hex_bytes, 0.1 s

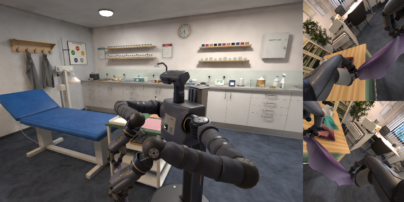R -160 453 634, -2 100 -1, -91 -2 -42, 0, tips 15 47 121, 25 55 125, 1 52 124, -10 43 56, -22 42 51. L -104 453 442, -2 100 0, 99 2 12, 0, tips 20 -44 123, 21 -60 126, 7 -48 121, -10 -42 56, -22 -42 51. Base. Camera 625, 0 24 97, 100 1 0

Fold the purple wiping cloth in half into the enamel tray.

800800800800800800FFF800800800800800800800800800800800800800800800800800800800800800FFB80080080080080080080080080080080080080080080091D7F872A
